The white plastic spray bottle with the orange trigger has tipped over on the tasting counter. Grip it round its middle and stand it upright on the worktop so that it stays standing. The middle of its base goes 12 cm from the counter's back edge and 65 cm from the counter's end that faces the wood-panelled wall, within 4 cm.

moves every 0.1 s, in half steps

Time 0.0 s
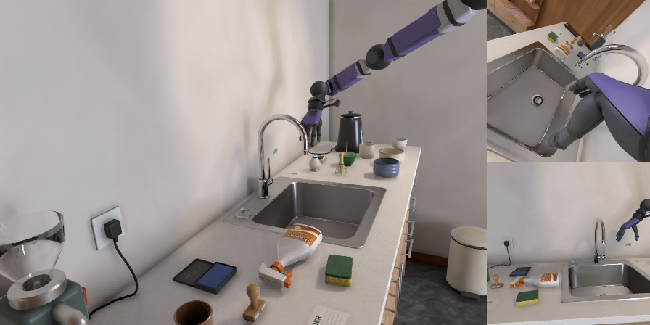C516 R571583604500600500451500413093t515490622i521603619m504605623r487605619l472601598e633502600

hold
Rt500498500i500502499
Rt500491498i500510495m500506497r500503499
Rt499483493i500517490m500511493r500507496l499506496
Rt500478487i500521485m500518488r500519488l498513490
Rt500482485i500517485m500517486r500520485l497519482
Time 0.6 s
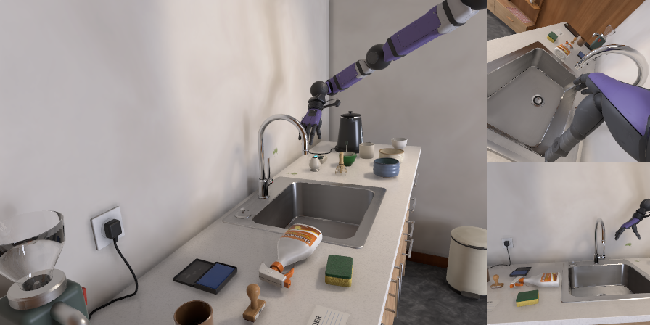C516 R571583604500600500451500413093t515469613i521623607m504620614r487619612l470611592e633502600

Ri500510489m500511490r500516487l497516482
Rm500509492r500507493
Rr500505495
Rm500504497l500501498
R498506499500508496500
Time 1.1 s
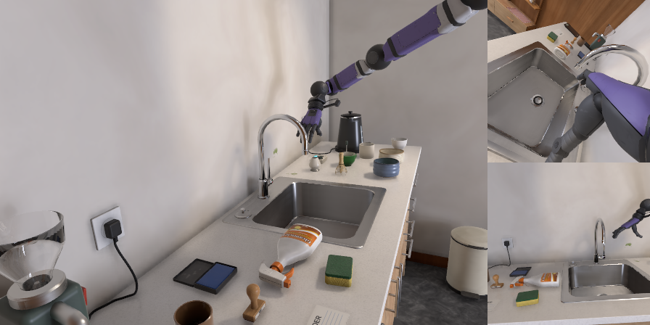C516 R570583604501600500449500414093t515463605i521630599m504632603r487632600l468624576e633502599

R496514498501522489500r500501499
R496524494502534486500
R495530491502544481500
R498532490502550481500
R500532491500552485500
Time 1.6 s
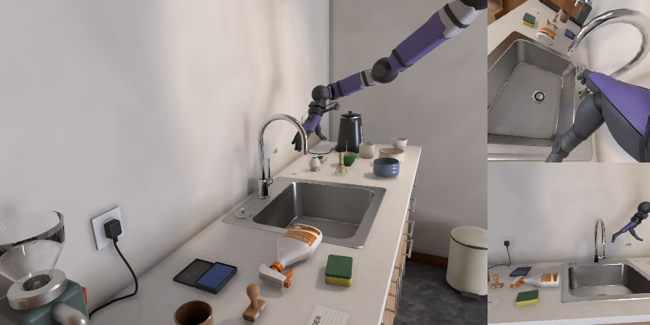C516 R570590603515599498423511437093t515463605i521630599m504632603r487633599l468624576e637514592

R505534489501554489500
R506534487500554491500
R512534483500554496500
R517532482499554502500
R526530477498554505500
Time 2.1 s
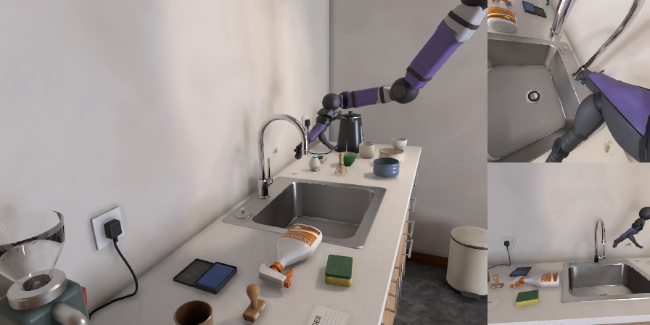C516 R573599598517598488403514481093t515463605i521630599m504632603r487633599l468624576e650533577

R531528470497554507500
R541524459497554512500
R550520444497552516500
R558514425496548518500
R559508404496542518500
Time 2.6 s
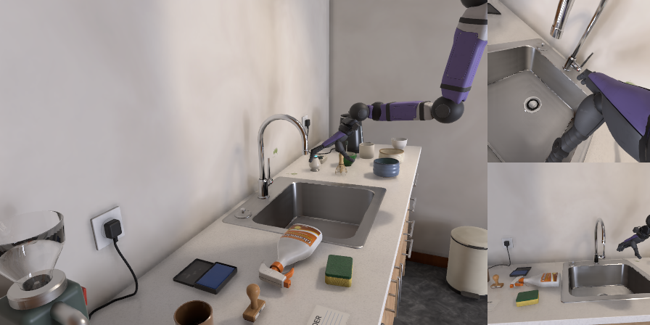C516 R585604583497598480404502528093t515463605i521630599m504632603r487633599l468624576e675549548

R553502388496534514500
R540496380494524508500
R517490380491516505500
R496486379490510502500
R472478384491504500500
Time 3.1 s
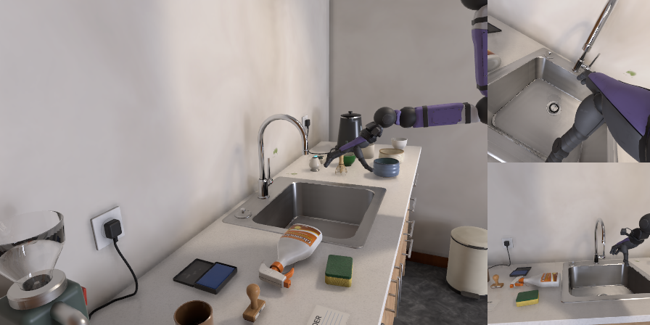C516 R591602551488596475411500545093t515463605i521630599m504632603r487633599l468624576e701548529

R452470388492502498500
R436462396494500499500
R426458402496500500500
R423456408496500500500
R423452410497498501500
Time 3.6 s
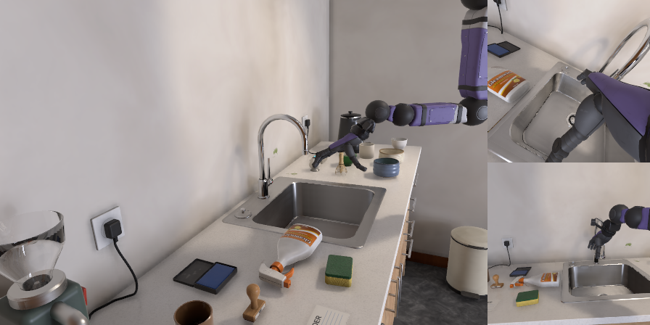C516 R573591525488595470411503545093t515463605i521630599m504632603r487633599l468624576e690550537

R421450413499498502500
R420446415
R422446416
R422446416
R419444417502502501500
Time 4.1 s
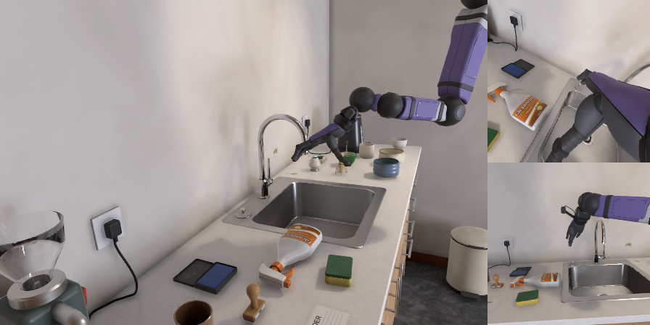C516 R552577502487595470411502545093t515463605i521630599m504632603r487633599l468624576e663546527

R419442417503504499500
R421442418505506498500
R419440421507510499500
R429446430507512499500
R444456444507510499500
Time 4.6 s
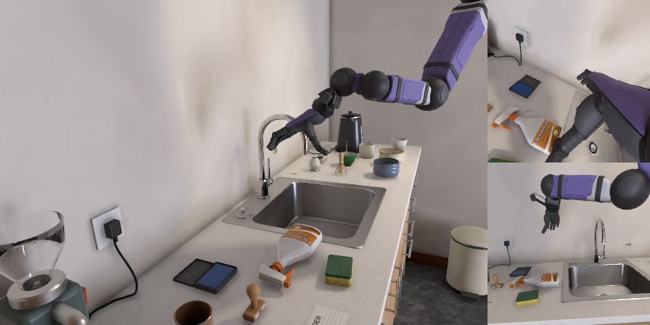C516 R532562482486596476414501551093t515463605i521630599m504632603r487633599l468624576e635529506

R468472468505506498500
R486488487
R498500499
hold
hold
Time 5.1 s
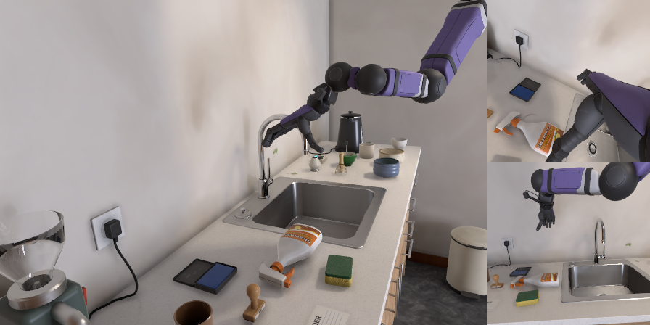C516 R529560479486597478415500553093t515463605i521630599m504632603r487633599l468624576e630523501

R500504500
R500510500e502512501
R499522502e500524500
R501534503e500536500
R500542500e502542501
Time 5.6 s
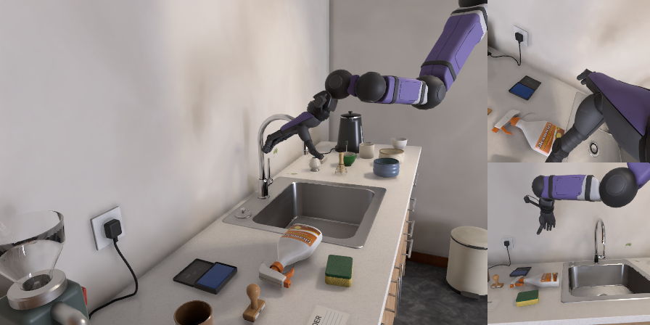C516 R529565479486597478415500553093t515463605i521630599m504632603r487633599l468624576e630527501

R500550500e504546502
R500552500e504546502
R500548500e502544501
R500542500e500542500
R500542500e500542500
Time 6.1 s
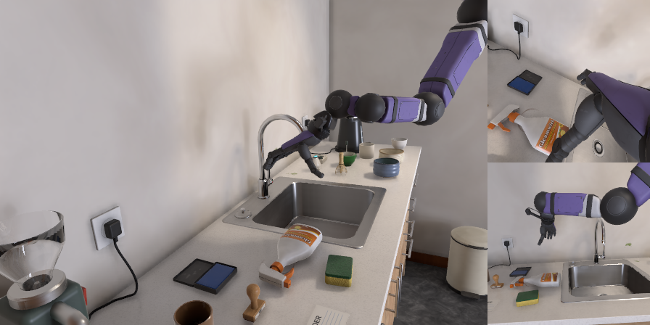C516 R529578479486597478415500553093t515463605i521630599m504632603r487633599l468624576e631539502

R500540500e500542500
R500540500e500542500
R500542500e500542500
R500540500e500542500
R500540500e500542500
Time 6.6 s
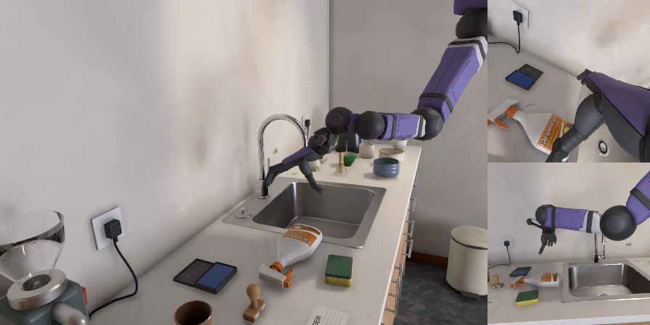C516 R529589479486597478415500553093t515463605i521630599m504632603r487633599l468624576e631551502

R500540500e500542500
R500542500e500542500
R500544500e500542500
R500542500e500542500
R500540500e500542500
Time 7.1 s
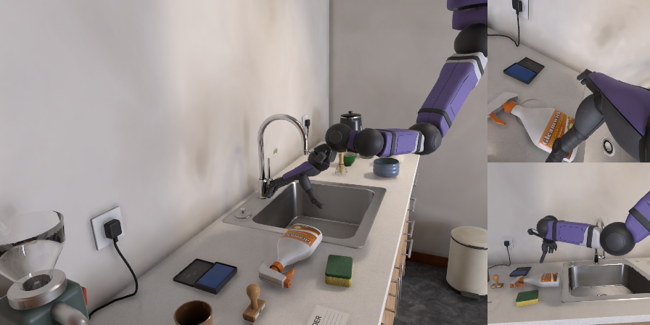C516 R529601479486597478415500553093t515463605i521630599m504632603r487633599l468624576e631562502

R500540500e500542500
R500540500e500542500
R500536500e499540497
R500526500e497534497
R498512499e497518497
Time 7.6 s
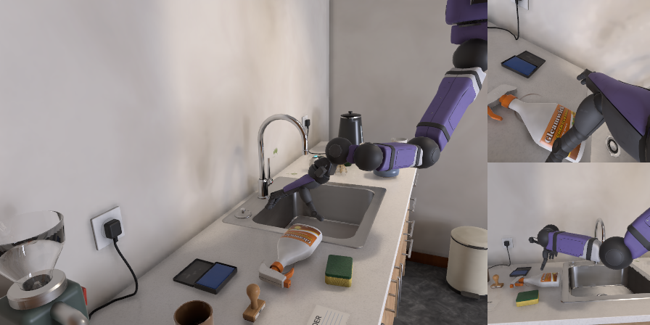C516 R529609479486597478415500553093t515463605i521630599m504632603r487633599l468624576e630572501

hold
hold
hold
hold
hold
R501524494509500495500t500509506i500492508m500492508r500491508l502494508
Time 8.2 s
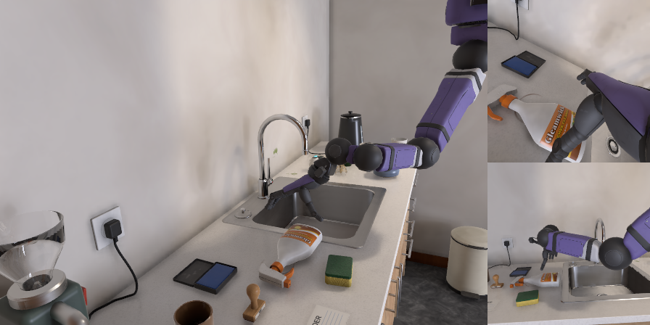C516 R529610479486597478415500553093t515464605i521630599m504632603r487632600l468624577e630573501

R500546487516500490500t501510509i500488510m500488510r500487511l503491512
R499558482521500488500t500512509i500488510m500487510r500487510l503491511
R500564487521500488500t500507506i500499500m500499500r500495504l502496504
R500568491515500491500t500512506i500495502m500497501r500497502l501497503
R500566496509500495500t500500501i500497502m500497502
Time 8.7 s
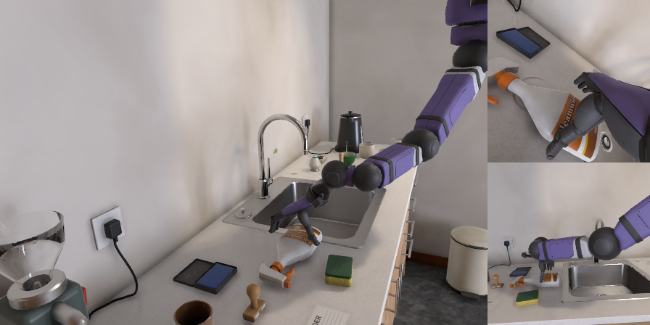C516 R529626476496600494415500553093t515480617i521618609m504620612r487619611l471614589e626565495

R501554498t500499499i500498502m500496503
R501534498t500497498i500500502
R500516500t500505502i500499500m500499500
Rt501521507i500491504m500494502
Rt500498499i500500501m500500501
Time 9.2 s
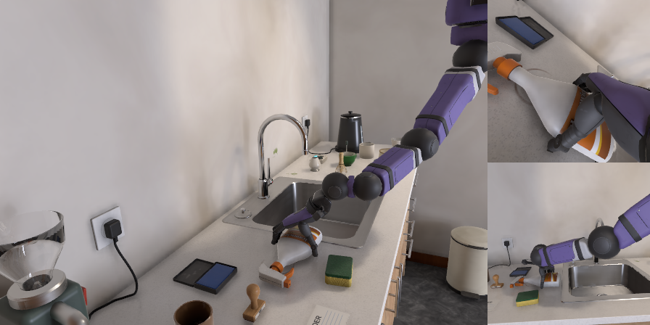C516 R529633476497600495415500553093t515487620i521612613m504614616r487618611l472613590e625564495

R500500500i500500501m500500502r500497502l500496503
Ri500499501m500499502r500497503l500495504
Ri500495503m500496503r500497503
Rm500495503r500496503l500495504
Ri500497502m500495503r500493504l500495504
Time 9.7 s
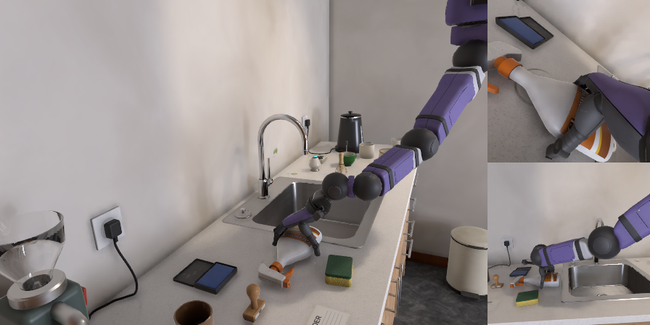C516 R529633476497600495415500553093t515477616i521610615m504611619r487613615l472606595e625564495

Ri500496503m500495503r500493504l500495503
Rm500495503r500493503l500494504
Ri500495503m500495503r500499500l500499501
Ri500498501m500495502l500502499
Ri500499500m500495500
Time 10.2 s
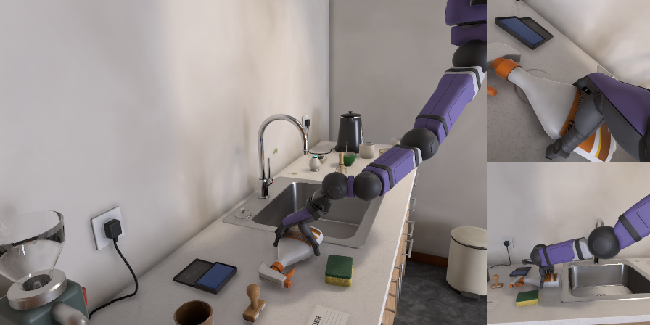C516 R529633476496600495415500553093t515477616i521607618m504604623r487608618l472603597e625564495

Rm500496500
Rm500496500r500501500
Rm500495500
hold
Rm500496500
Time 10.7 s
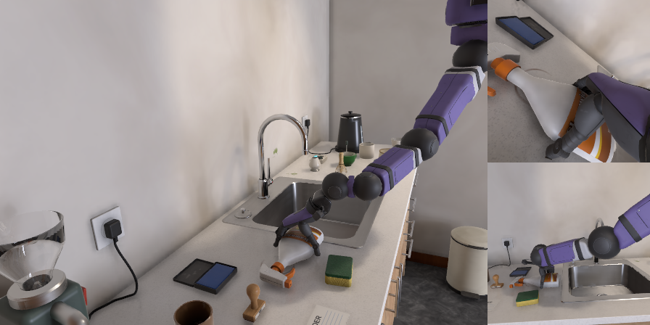C516 R529633476497600495415500553093t515477616i521606618m504597623r487610617l472604597e625564495

Rt500505502i500495502m500501500r500497501l500498501
Rt500516505i500489503m500497500r500496502
Rt501529507i500483504m500493500r500495502l500498501
Rt502534506i499480504m500490500r500495502l500501500
Ri499479504m500489500r500494502
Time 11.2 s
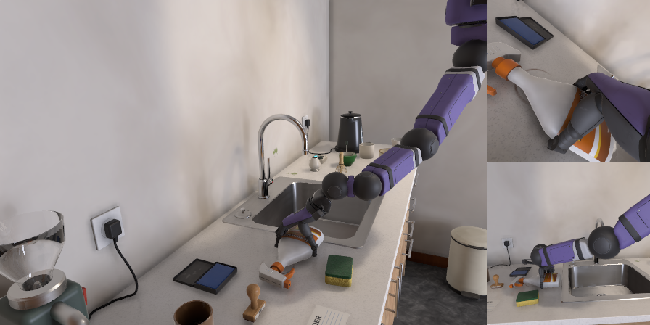C516 R529633476497600495415500553093t515487620i521602619m504596623r487605620l472603598e625564495

Rt501535502i499474504m500484499
Rl500498501
hold
R503500499t498534501
R501494498i500475504l500501500
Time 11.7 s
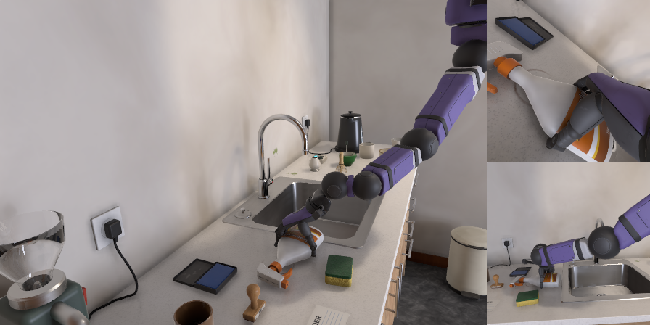C516 R529632476497600495415500553093t517487621i521603619m504596623r487604620l472601598e625564495

R501484498497500503500
R500472500493500506500t496533501m501484500r501496501
R498456504487500509500t495533501i500473504l500499501
R497446503481500513500
R500440504478500514500
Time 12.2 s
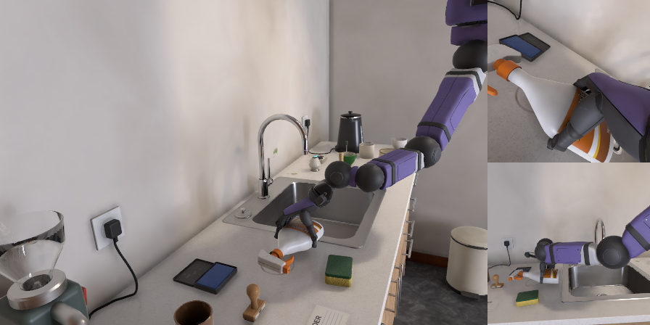C516 R529624476490598484415500553093t515487621i522602619m504596623r488604620l472601598e630571499

R503446503479500512500t496532501m501483500r500495501l500498501
R499462502487500509500
hold
Rr500495501l500501499
hold
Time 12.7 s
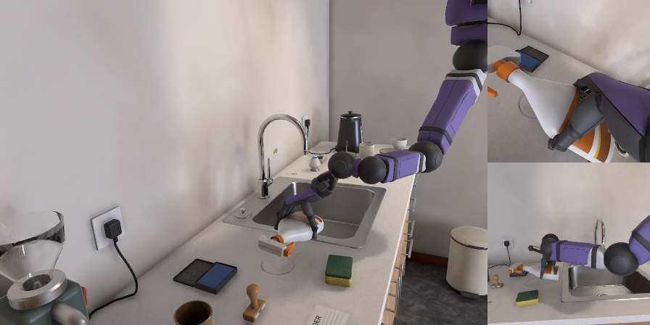C516 R530618476484596477415499553093t514487621i522602619m504596623r488603619l472601598e634576503

hold
Rt498531501i499473504l500501499
R496494498
hold
Rt499530501r500495501
R498496499
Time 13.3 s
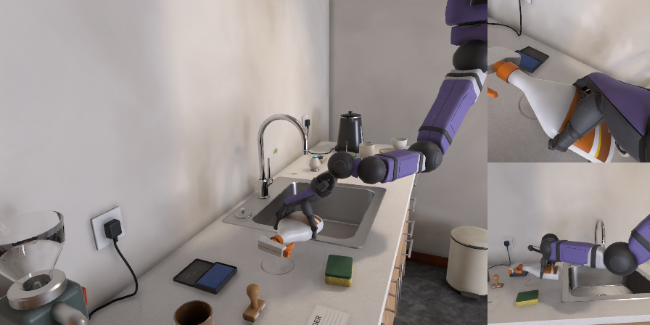C516 R529618476484596477415499553093t514487621i522603619m504597623r488603619l472602597e633576503

hold
hold
Rt499529501i498472504r499494501 B500497500
B500487500
B500473500
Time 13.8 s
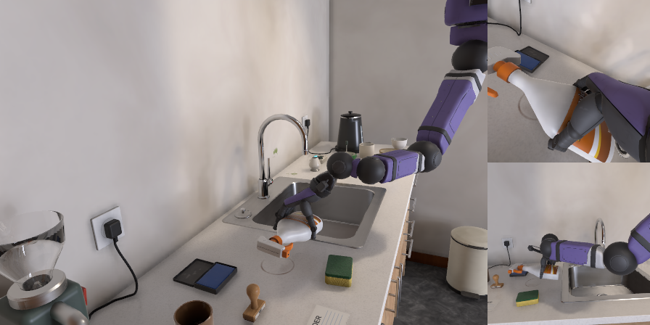C516 R528619477485596476415499553093t515487621i521602619m504596623r487601619l472602597e632576504

B500459500
R495494502 B500448501
B500441501
B500438501
B500439500
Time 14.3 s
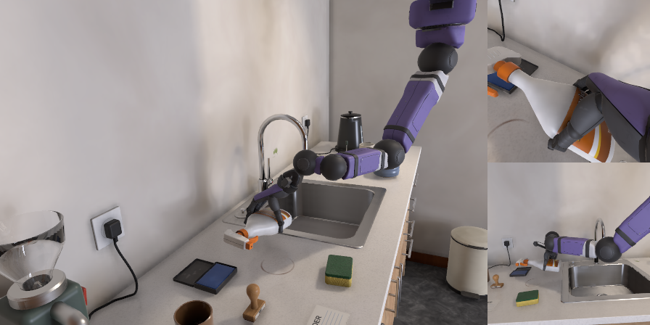C516 R504618490484596477415499553093t515487621i521603619m504596623r487601619l472602597e608576517

R500496500499500497500 B499443500
B499450500
Rt499528501m501482500r500494501 B500460501
B500473501
B500488500
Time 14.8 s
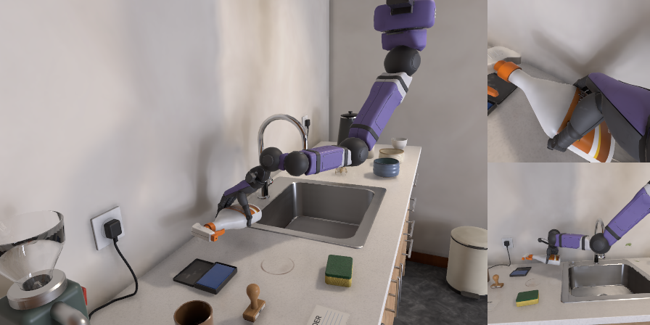C516 R482618502485596476415500553093t516487621i521602619m504596623r487600619l472602597e586576529

hold
hold
hold
R497494501499500502500
hold
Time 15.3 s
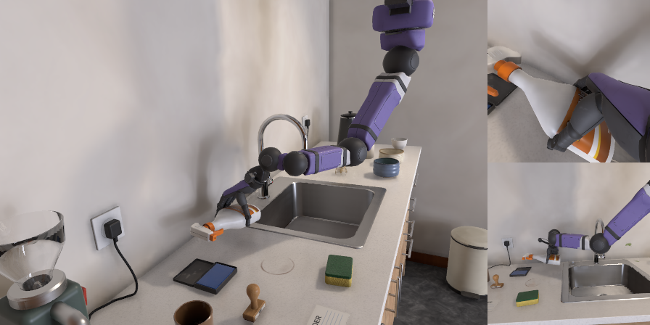C516 R483618502485596476415500553093t516487621i521602619m504596623r487600619l472602597e586576529

hold
hold
R499486502493500506500t497529501i500471504r501494501
R499478502483502512500
R498474504476504518500
